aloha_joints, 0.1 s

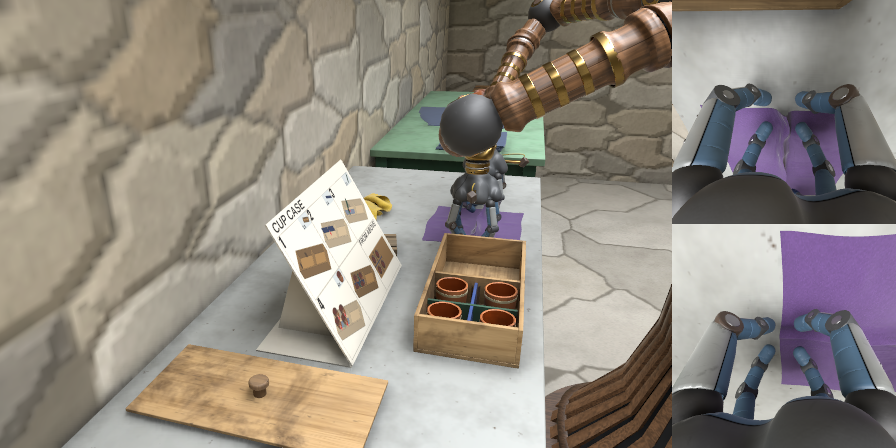R joints 58 88 -133 120 61 -59 28, 481 -323 19, -1 -7 -100, 72 70 -5, 48, tips 0 -31 179, 34 -1 178, -2 37 178, -33 0 179. L joints 18 65 -110 104 61 -82 -42, 486 -57 19, 0 6 -100, 71 70 4, 53, tips 0 36 179, 37 0 179, 2 -37 178, -38 2 178. Torso joints 427. Base. Camera 394 1338 624, 30 -88 -38, -95 -31 -3
[0.315, 1.140, -1.920, 1.819, 1.062, -1.434, -0.733, 0.27, 0.000, 0.036, 0.179, 0.037, 0.000, 0.179, 0.002, -0.037, 0.178, -0.038, 0.002, 0.178, 1.009, 1.528, -2.330, 2.091, 1.067, -1.024, 0.493, 0.24, 0.000, -0.031, 0.179, 0.034, -0.001, 0.178, -0.002, 0.037, 0.178, -0.033, 0.000, 0.179, 0.427, 0.000, 0.000, 0.000]

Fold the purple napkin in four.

[0.302, 1.138, -1.918, 1.807, 1.062, -1.438, -0.731, 0.24, 0.000, 0.032, 0.179, 0.033, 0.000, 0.179, 0.000, -0.033, 0.178, -0.035, -0.001, 0.178, 1.001, 1.521, -2.331, 2.088, 1.062, -1.031, 0.502, 0.21, 0.000, -0.026, 0.179, 0.030, 0.000, 0.179, 0.000, 0.033, 0.179, -0.028, 0.000, 0.179, 0.426, 0.000, 0.000, 0.000]
